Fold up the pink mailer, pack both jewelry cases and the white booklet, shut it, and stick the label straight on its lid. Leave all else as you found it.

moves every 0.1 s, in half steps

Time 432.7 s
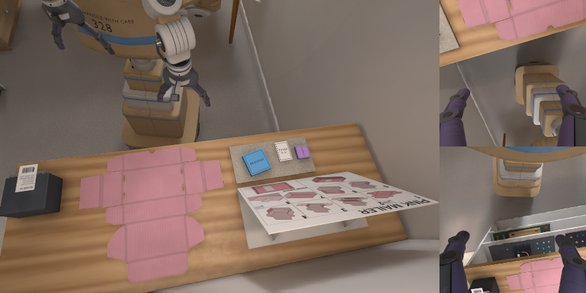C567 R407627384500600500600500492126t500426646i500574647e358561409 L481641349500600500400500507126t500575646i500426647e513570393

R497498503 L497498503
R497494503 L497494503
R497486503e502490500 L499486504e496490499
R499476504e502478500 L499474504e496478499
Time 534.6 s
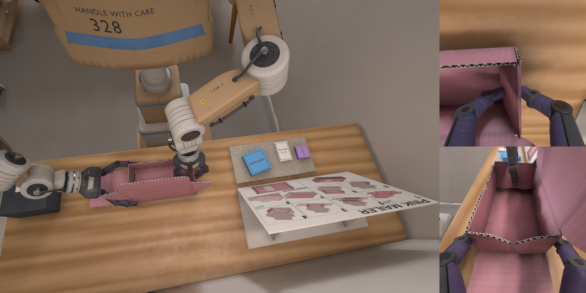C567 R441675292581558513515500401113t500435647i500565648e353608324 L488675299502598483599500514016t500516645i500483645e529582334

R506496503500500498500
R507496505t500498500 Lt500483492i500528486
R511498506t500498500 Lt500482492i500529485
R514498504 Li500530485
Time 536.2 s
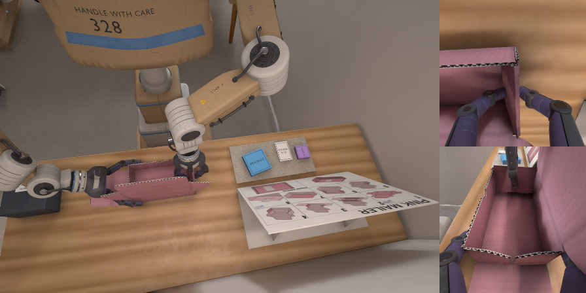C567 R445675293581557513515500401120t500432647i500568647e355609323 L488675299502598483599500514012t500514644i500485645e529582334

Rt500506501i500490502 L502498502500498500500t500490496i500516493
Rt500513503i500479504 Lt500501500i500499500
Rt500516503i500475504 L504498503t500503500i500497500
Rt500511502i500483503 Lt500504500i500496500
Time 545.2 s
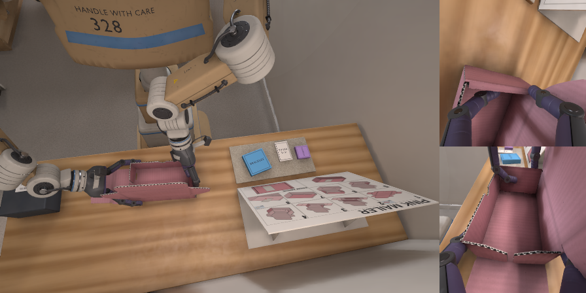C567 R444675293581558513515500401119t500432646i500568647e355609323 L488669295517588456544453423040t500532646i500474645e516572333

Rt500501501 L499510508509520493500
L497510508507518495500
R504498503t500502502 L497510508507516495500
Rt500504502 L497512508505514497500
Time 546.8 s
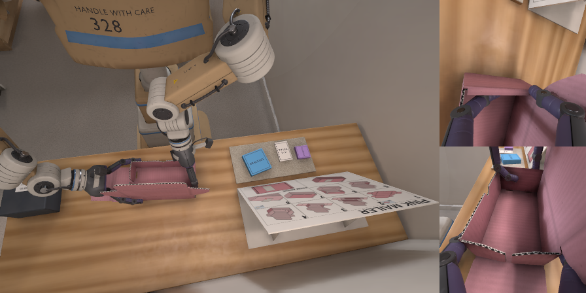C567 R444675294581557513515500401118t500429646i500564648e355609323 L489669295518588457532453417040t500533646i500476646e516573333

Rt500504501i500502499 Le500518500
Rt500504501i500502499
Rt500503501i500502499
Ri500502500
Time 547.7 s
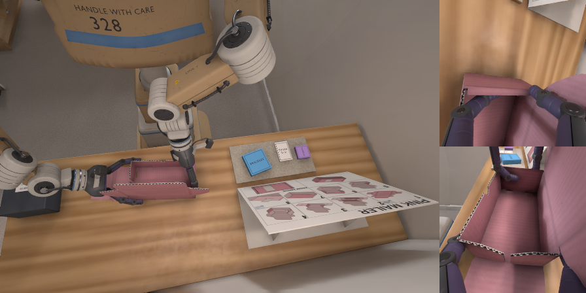C567 R444675294581557513515501401117t500429646i500563649e355609323 L489670295517589457531454417040t500533646i500476646e517573333

R501496504t500530504i500462501 L497500508503522490500
R501496504t500527504i500467501 L497494508504526488500
Rt500522504i500471502 L496492512504530486500i500502499
Rt500519504i500475503 L496496514504530486500t500491498i500501499
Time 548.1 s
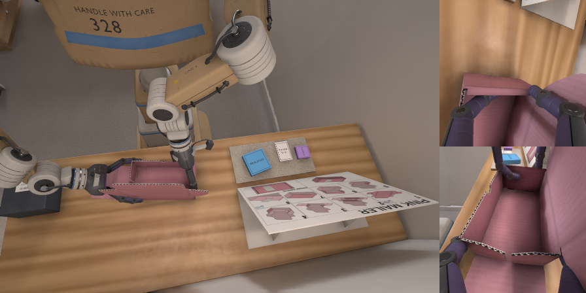C567 R444675295581557511514501401113t500433646i500562648e353609324 L489668294517588456526453416040t500533647i500476646e517572333

Rt500516503i500479503 Lt500492499i500499500
Rt500513503i500484503 Lt500493499i500497500
Rt500511503i500487503 L498504516
Rt500511503i500489502 Lt500494499i500496500
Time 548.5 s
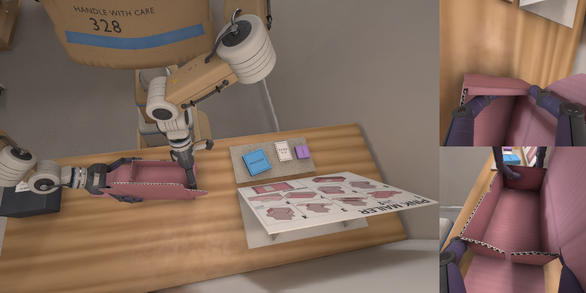C567 R444675295582557511513500401115t500431646i500562649e353610325 L489668294517588456525453416040t500533647i500476646e517572333

Li500495500
Rt500514503i500487502
hold
L498504514505522491500
R502496498498498502500 L500504512505510497500
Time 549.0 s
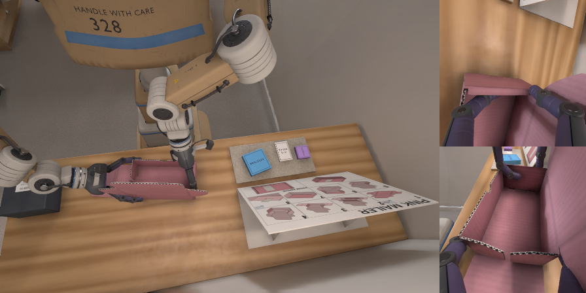C567 R444675295581557511514500401115t500430646i500562649e353610325 L489668294517588456525453415040t500533647i500476646e517572333

R502496498498500502500 L500502510504498503500
R502496498500502502500 L501500506501490508500
R504498501500504502500t500512502i500486501 L501498504498484510500t500494499i500501499
R504498503500506500500t500510502i500487501 L499494504496482512500t500493499i500503499
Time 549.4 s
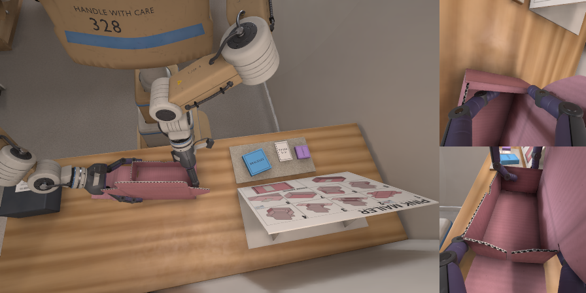C567 R444675294581557510512500401111t500434646i500562649e352610325 L489668295516589458537455419041t500530646i500473646e519573333

R502498502500506500500t500508502i500490501 L497490504492484511500t500492499i500505499
R502498502500506502500t500506501i500493501 L495488503489490506500t500495499i500503500
R501498504500506502500t500503501i500496501 L497486504491494503500t500496499i500503500
Rt500502500i500498500 Li500501500
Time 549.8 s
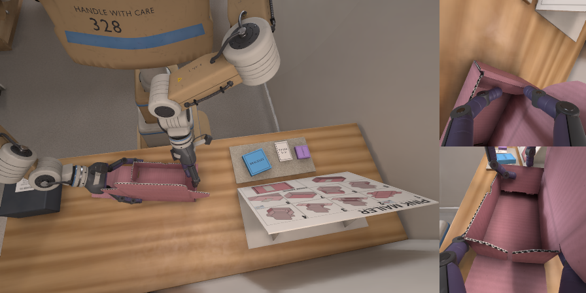C567 R445675294581558507508500400112t500434646i500563648e351610326 L488666295515587454547452425030t500524645i500477646e519573333

Rt500501500i500499500 L502496502498500500500t500505501i500495501
Rt500500501i500499500 Li500493501
Rt500501501 L502498502500500500500
Li500494501
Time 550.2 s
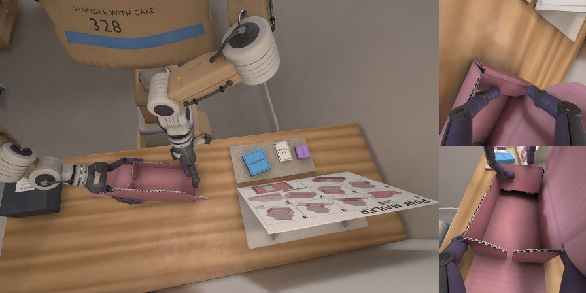C567 R445675294581558506507500400117t500432646i500565647e351611326 L488666295515587453547452426038t500528646i500473646e519573333

Li500495501
hold
Li500497501
Ri500495501 Li500498501
Ri500494501 L501498504
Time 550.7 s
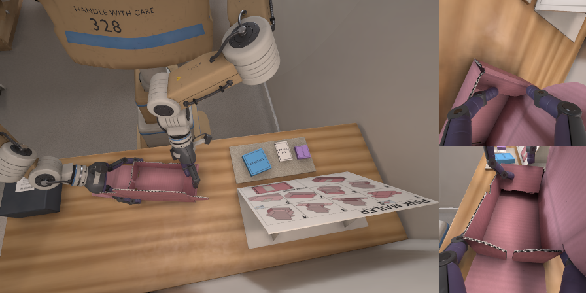C567 R445675294581558506507500400117t500432646i500565647e351611326 L488666295515587453547452426041t500529646i500470647e519572333

hold
Ri500496501 Li500499500
L501498504498502500500
Ri500498501
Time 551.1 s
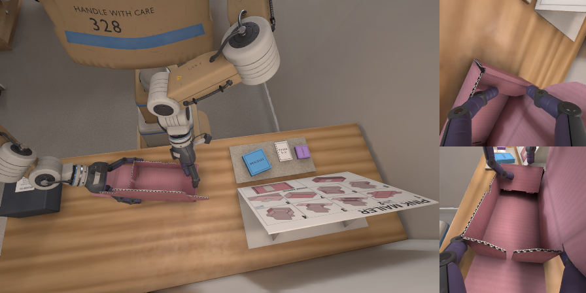C567 R445675294581558506507500400116t500432646i500565647e351611326 L488666295515587453546452426041t500529646i500471647e519572333

Li500499500
Ri500496501 Li500500501
Rt500504501i500491502 Li500501500
R502496500500498500500t500506501i500488502 L504498503502504500500
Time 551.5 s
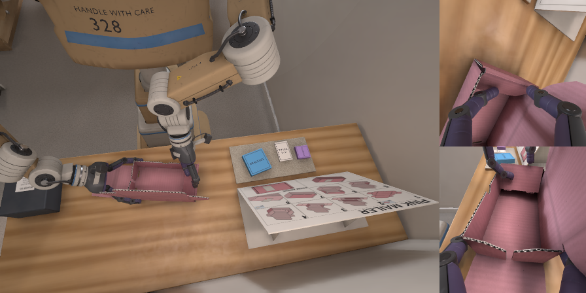C567 R445675294581558506507500400116t500432646i500564648e351611326 L488666295515587453546452425040t500529646i500471647e519572333

R503496496500494500500 L506498503504510499500
R503498494500490500500i500492502 L508496503506510499500
R503498494500486500500t500503501i500495501 L506496503504500499500
R501498492498486500500i500497501 L503498505500490500500
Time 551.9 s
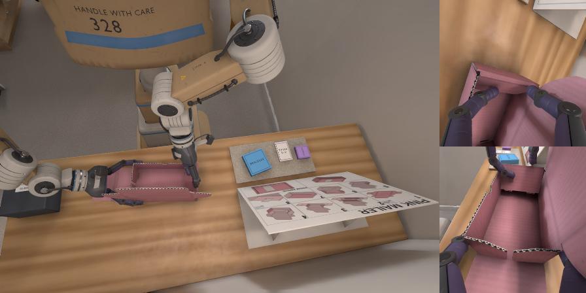C567 R445675293581557512515500401114t500433646i500564648e354609324 L489666295514588456544454423040t500529646i500471647e521572333

R501498492500486500500t500502500i500498500 L501498506500486500500
R501496492500488500500t500502500i500499500 L501498506500488500500
R501496496500492502500t500501500i500499500 L501498504500492500500
R502496500500494502500 L501498504
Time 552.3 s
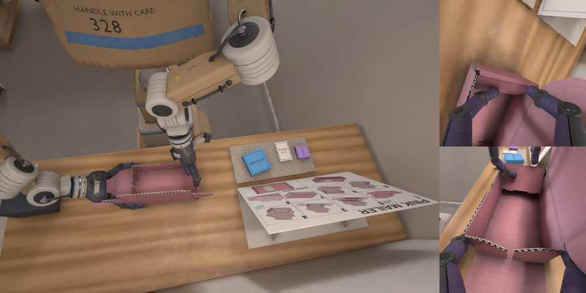C567 R445675291580557518522500402117t500433646i500567647e360607321 L489666296517589457549454426040t500529646i500472647e519572333

Ri500498501
Ri500498501 L501498504i500500499
Ri500498501
Rt500503501i500493502
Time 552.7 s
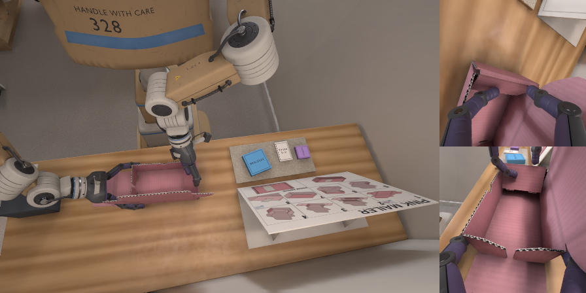C567 R445675291580557519523500403120t500432646i500568646e361607320 L489666296517589457549454426039t500529646i500472646e519572333

Rt500506502i500487503
Rt500508502i500482504
Ri500483503 L507496497i500500501
L509496493502500502500
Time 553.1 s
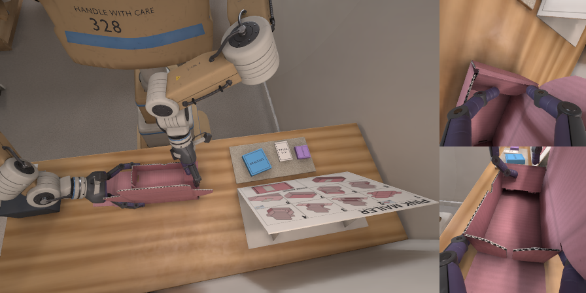C567 R445675291580557518523500403113t500434646i500564648e361607320 L489666295517589457549454426040t500529646i500471646e519572333

R501496504500500500500i500489502 L509500493504502503500i500500501
Rt500505501i500491502 L509504495506502501500
Rt500503500i500494501 L506506499
R500498502t500502500i500496501 L502506500500504498500
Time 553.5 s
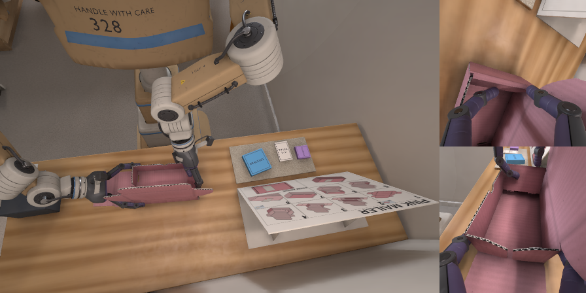C567 R445675291580557518522500403113t500434646i500564648e361607320 L490667294516590460549457424040t500529646i500471647e521572333

Rt500501500i500497500 L498506502499510496500i500502500
Ri500498500 L495506503501514492500
Rt500501500i500498500 L493508505501516492500
Ri500498501 L495510503501516492500t500499500
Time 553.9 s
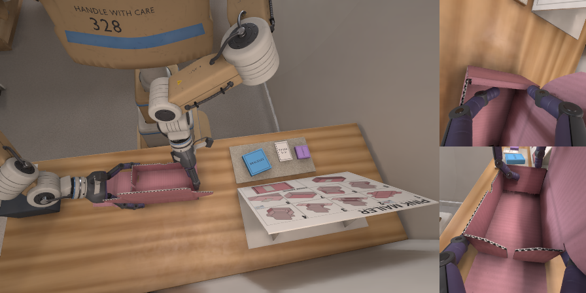C567 R445675291580557518522500403117t500433646i500567647e361607320 L489668294517589458539455420041t500531646i500473647e519573333

Rt500501501i500498501 L497514504502518490500t500498500
L497514504503518490500t500497500
L497514504503514494500t500496500
Rt500505501i500491502 Lt500495500i500499500
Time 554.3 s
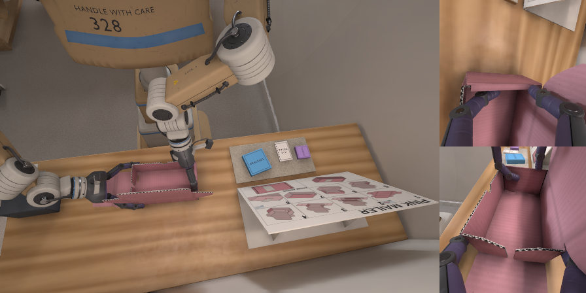C567 R445675291580557518522500403120t500431646i500568647e361607320 L489669295518588456528452417042t500532646i500473647e517574333

R502496502t500508502i500483503
Rt500510502i500480503 Lt500493500
Ri500483503 Li500498500
Rt500508502i500488503 Lt500492499
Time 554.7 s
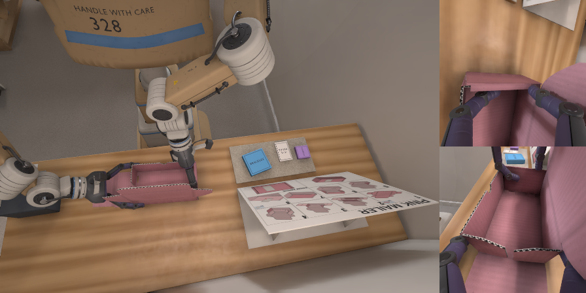C567 R445675291580557518522500403116t500433646i500565647e361607320 L489669294518588455528452417041t500531646i500473647e517574333

Rt500505501i500491502 L499510504506502501500t500492499
Rt500504501i500493502 L501508504510504500500i500497500
L503504505514508500500t500491499
Rt500503501i500495501 L505504505516512498500
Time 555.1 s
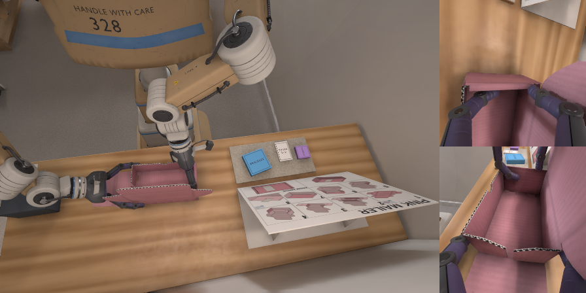C567 R445675291580557518522500403116t500432646i500565647e361607320 L489668294517589459525455414042t500530646i500471647e517573333

Ri500496501 L505506507513514496500t500491499
L507508507509512495500t500491499
L507510507507510497500
Ri500495501 L507510507506508499500t500491499
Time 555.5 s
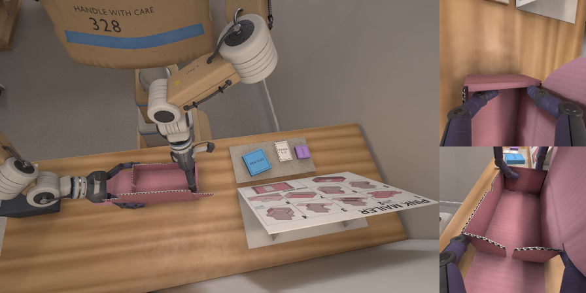C567 R445675291580557518522500402118t500431646i500566647e361607320 L489668294517590460518457412042t500530646i500471647e518572333

Ri500494502 L507512507t500491499i500501500
Ri500493502
Ri500492502 Lt500490499
Rt500507501i500488502 Li500501500
Rt500509502i500486503
L507514507t500490498i500502499
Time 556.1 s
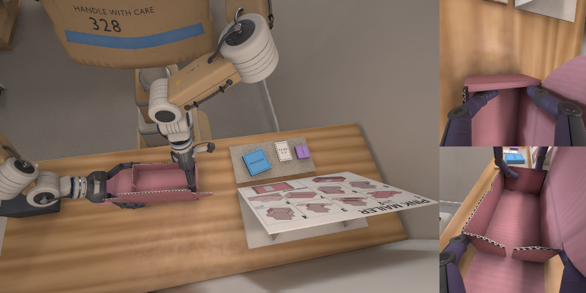C567 R445675291580557518522500402116t500432646i500564648e361607320 L489668294517590460517457411042t500529646i500471647e518572333

R501498504500504500500t500507502i500490502 L507514507506500501500
R503498505500508500500i500491502 L507514507506498501500
R503498505500512500500 Lt500490498i500503499
R503498505500514500500i500490502 Li500501500
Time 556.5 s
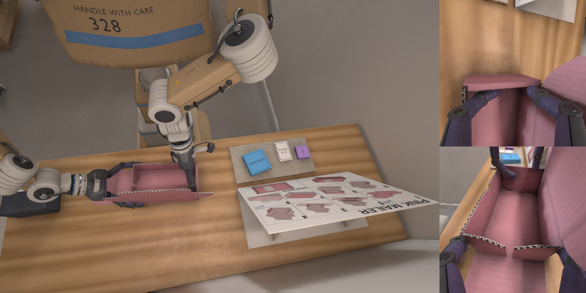C567 R445675291581557513516500401116t500431646i500564648e358608322 L489668294517590460518457412040t500529646i500472646e518572333

R505498505500514500500
R505498505500512500500 Lt500489499
R506498503500508498500 L505510507506496503500i500500501
Rt500506501i500493501 L505506507508494503500
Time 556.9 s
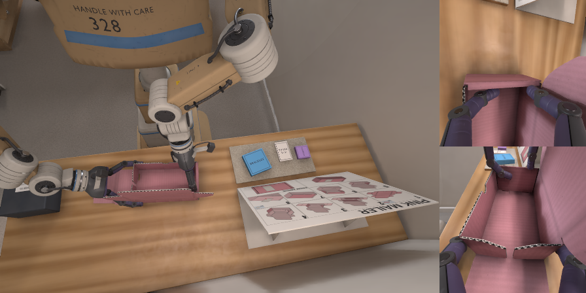C567 R445675292582557508510500400115t500431646i500563648e355610324 L489668294517590460519457412040t500529646i500472647e518572333

Ri500494501 L507506507t500489498
Ri500495501 L507504507506496503500
Rt500505502i500497501 L507504507
Rt500503501i500498500
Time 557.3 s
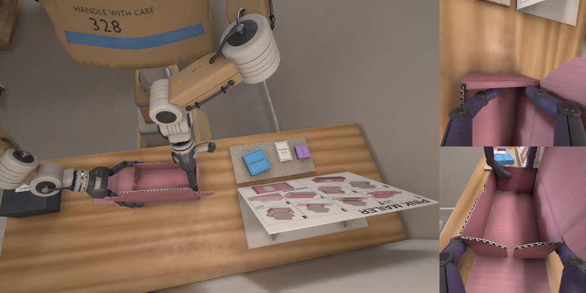C567 R446675291582557508510500400115t500432645i500564648e355611324 L490668294517591461521458412038t500527646i500472647e519572333

Ri500499500
Ri500499500 Lt500492498
Ri500499500
Rt500502501i500501500
Lt500493498
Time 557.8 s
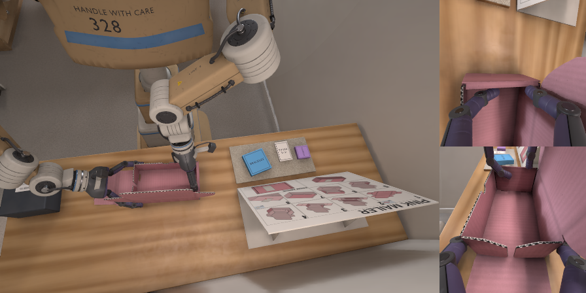C567 R446675291582557508509500400117t500432645i500566647e354611325 L490668294517591461521458411038t500527646i500472647e519571333

hold
Rt500504501i500494501
Rt500508502i500485503 L503506507502502500500
Rt500513502i500476503 Lt500494499
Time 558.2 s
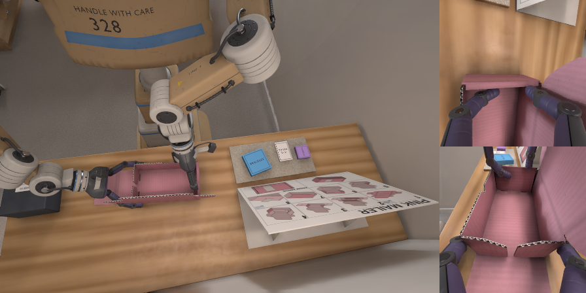C567 R446675291582557508509500400115t500432646i500564648e354611325 L490668294517590461520458411038t500527646i500472647e519572333

Rt500517503i500473503 L503504507504502503500
hold
Rt500516502 L503502505
L505498505t500495499
